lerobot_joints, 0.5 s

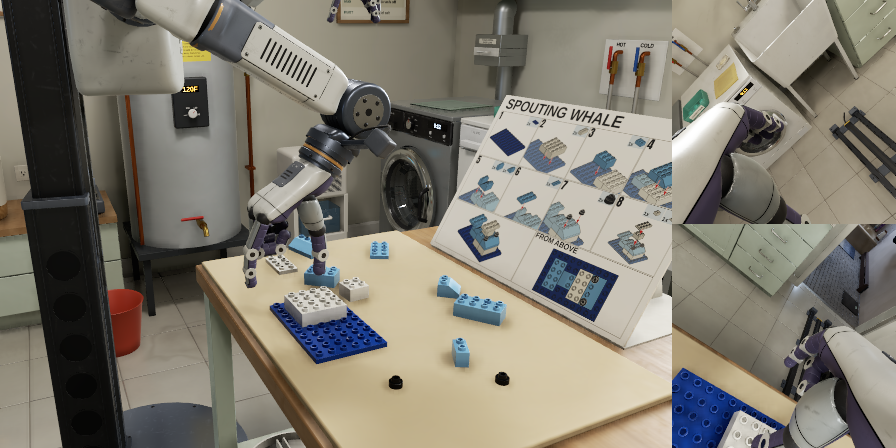R joints 65 97 -96 108 -96 96 2, 223 -558 92, 1 0 -100, -98 -18 -1, 52, tips 15 2 125, 15 92 126, 7 44 74, -10 40 66, -22 40 59. L joints 82 53 -52 109 66 -97 46, 561 256 400, 0 0 -100, -100 0 0, 96, tips 15 12 123, 21 -106 124, 4 -106 125, -13 -107 122, -28 -104 102. Torso joints 785. Base. Camera 92 -1266 390, 25 92 -31, 96 -27 0
{"right_j1.pos": 64.7, "right_j2.pos": 96.9, "right_j3.pos": -96.2, "right_j4.pos": 107.6, "right_j5.pos": -95.9, "right_j6.pos": 96.0, "right_j7.pos": 2.1, "right_grip.pos": 54, "right_thumb_x.pos": 15.5, "right_thumb_y.pos": 1.5, "right_thumb_z.pos": 124.9, "right_index_x.pos": 15.1, "right_index_y.pos": 92.4, "right_index_z.pos": 125.5, "right_middle_x.pos": 6.5, "right_middle_y.pos": 43.9, "right_middle_z.pos": 74.1, "right_ring_x.pos": -9.9, "right_ring_y.pos": 40.3, "right_ring_z.pos": 66.0, "right_little_x.pos": -21.5, "right_little_y.pos": 39.5, "right_little_z.pos": 59.2, "left_j1.pos": 82.0, "left_j2.pos": 52.7, "left_j3.pos": -52.2, "left_j4.pos": 108.9, "left_j5.pos": 65.6, "left_j6.pos": -97.5, "left_j7.pos": 45.9, "left_grip.pos": 100, "left_thumb_x.pos": 15.1, "left_thumb_y.pos": 12.0, "left_thumb_z.pos": 123.1, "left_index_x.pos": 21.1, "left_index_y.pos": -105.7, "left_index_z.pos": 124.2, "left_middle_x.pos": 4.0, "left_middle_y.pos": -106.2, "left_middle_z.pos": 125.3, "left_ring_x.pos": -12.5, "left_ring_y.pos": -106.9, "left_ring_z.pos": 121.5, "left_little_x.pos": -28.1, "left_little_y.pos": -104.4, "left_little_z.pos": 102.2, "t1.pos": 785.2, "forward.pos": 0.0, "left.pos": 0.0, "turn_left.pos": 0.0}

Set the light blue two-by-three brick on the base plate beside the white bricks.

{"right_j1.pos": 64.7, "right_j2.pos": 96.4, "right_j3.pos": -96.1, "right_j4.pos": 106.9, "right_j5.pos": -95.8, "right_j6.pos": 96.0, "right_j7.pos": 1.9, "right_grip.pos": 54, "right_thumb_x.pos": 15.3, "right_thumb_y.pos": 2.2, "right_thumb_z.pos": 124.9, "right_index_x.pos": 15.1, "right_index_y.pos": 93.0, "right_index_z.pos": 125.0, "right_middle_x.pos": 6.5, "right_middle_y.pos": 44.0, "right_middle_z.pos": 73.5, "right_ring_x.pos": -10.1, "right_ring_y.pos": 40.1, "right_ring_z.pos": 65.8, "right_little_x.pos": -21.6, "right_little_y.pos": 39.9, "right_little_z.pos": 59.1, "left_j1.pos": 82.1, "left_j2.pos": 52.2, "left_j3.pos": -52.5, "left_j4.pos": 108.4, "left_j5.pos": 65.3, "left_j6.pos": -97.4, "left_j7.pos": 45.7, "left_grip.pos": 100, "left_thumb_x.pos": 15.1, "left_thumb_y.pos": 12.0, "left_thumb_z.pos": 123.1, "left_index_x.pos": 21.1, "left_index_y.pos": -105.7, "left_index_z.pos": 124.2, "left_middle_x.pos": 4.0, "left_middle_y.pos": -106.2, "left_middle_z.pos": 125.3, "left_ring_x.pos": -12.5, "left_ring_y.pos": -106.9, "left_ring_z.pos": 121.5, "left_little_x.pos": -28.1, "left_little_y.pos": -104.4, "left_little_z.pos": 102.2, "t1.pos": 785.2, "forward.pos": -63.4, "left.pos": -10.9, "turn_left.pos": 9.0}
